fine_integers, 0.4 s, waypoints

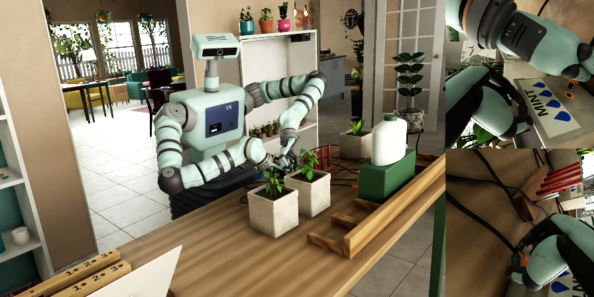R 465 -51 39, 34 -5 -94, 6 100 -4, 0, tips 14 30 91, 16 45 92, 6 38 54. L 525 -45 120, 60 1 -80, -2 100 -1, 0, tips 14 -32 90, 16 -43 91, 5 -37 60. Base. Camera 1235 -942 564, -74 61 -29, 66 75 -9
46541,-5124,3855,800,27894,-646,0,1429,2972,9068,1563,4529,9189,575,3787,5361,52520,-4539,12046,-296,25021,-26,0,1445,-3221,9046,1607,-4266,9103,490,-3699,5987,0,0,0

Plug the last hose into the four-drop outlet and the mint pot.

46541,-5124,3855,715,27891,-523,45,1557,3444,8829,1676,3998,8899,569,3770,5303,52934,-4370,11246,-378,25062,149,54,1502,-3790,8757,1696,-3723,8830,489,-3690,5956,-16,3,2
